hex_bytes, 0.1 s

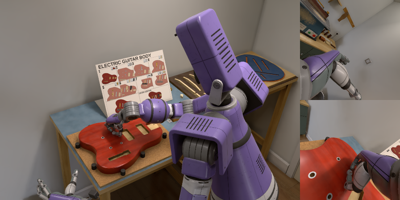R -121 1124 1281, 4 100 7, -80 -1 60, 11, tips 18 29 107, 18 65 108, 6 44 74, -10 40 66. L -257 872 765, -29 -1 96, 95 -12 29, 96, tips 15 12 123, 21 -106 124, 4 -106 125, -13 -107 122. Base. Camera 1181, 3 58 81, 100 -5 0

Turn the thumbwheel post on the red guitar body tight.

8038078008008085A0E2E800800800800800800800800800800800800800800800800800800000800800800800800800800800800800800800800800800
